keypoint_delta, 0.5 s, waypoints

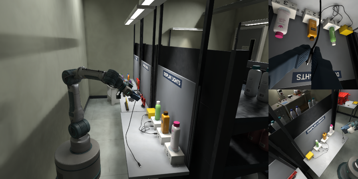R 28 364 1028, 65 64 42, -36 -22 91, 9. Base. Camera 776, 0 29 96, 100 -2 0

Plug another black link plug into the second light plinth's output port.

R566635578432546500442548485 B500500500
